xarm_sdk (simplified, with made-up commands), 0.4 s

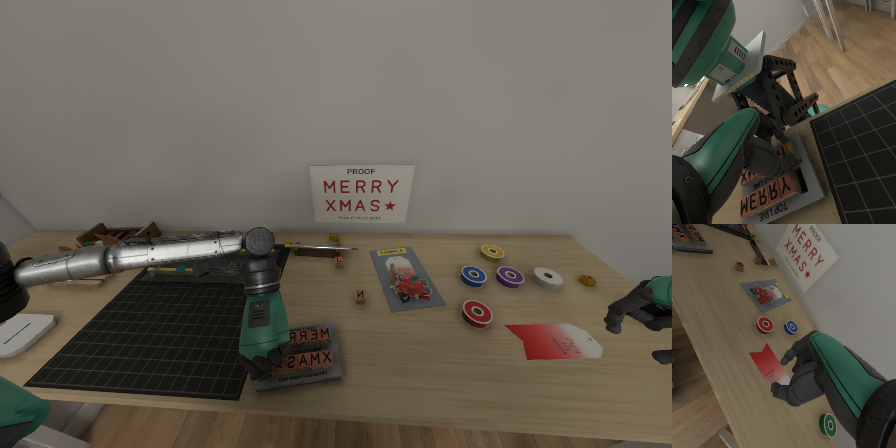R 423 -328 138, 1 0 -100, 70 71 0, 18, tips 15 24 124, 16 70 126, 6 44 74, -10 40 66, -22 39 60. L 279 218 33, -5 -6 -100, 91 40 -7, 6, tips 15 -33 124, 16 -63 125, 7 -45 63, -11 -43 56, -22 -41 51. Base. Head 17 29. Camera 139 27 472, 78 26 -57, 29 -95 -3
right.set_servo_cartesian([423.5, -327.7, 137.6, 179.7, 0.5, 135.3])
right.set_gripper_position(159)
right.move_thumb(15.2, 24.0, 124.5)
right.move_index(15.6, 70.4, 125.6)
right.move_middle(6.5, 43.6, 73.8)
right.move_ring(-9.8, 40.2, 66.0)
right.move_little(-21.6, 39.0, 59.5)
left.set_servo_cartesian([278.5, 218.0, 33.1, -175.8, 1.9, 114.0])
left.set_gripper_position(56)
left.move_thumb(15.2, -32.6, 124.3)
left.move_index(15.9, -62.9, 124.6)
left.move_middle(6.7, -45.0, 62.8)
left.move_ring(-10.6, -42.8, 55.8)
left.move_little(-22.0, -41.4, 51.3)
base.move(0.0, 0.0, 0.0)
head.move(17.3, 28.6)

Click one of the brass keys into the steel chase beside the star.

right.set_servo_cartesian([423.2, -327.7, 137.7, 179.7, 0.5, 135.3])
right.set_gripper_position(162)
right.move_thumb(15.0, 23.8, 124.5)
right.move_index(15.5, 69.3, 125.6)
right.move_middle(6.2, 43.8, 73.8)
right.move_ring(-9.9, 40.2, 65.7)
right.move_little(-21.4, 38.9, 59.6)
left.set_servo_cartesian([278.7, 217.8, 26.2, -175.8, 1.9, 113.9])
left.set_gripper_position(0)
left.move_thumb(15.4, -43.1, 120.9)
left.move_index(17.1, -53.8, 122.0)
left.move_middle(6.6, -44.5, 63.5)
left.move_ring(-10.8, -43.1, 55.4)
left.move_little(-21.4, -41.0, 51.7)
base.move(0.1, 0.1, 0.0)
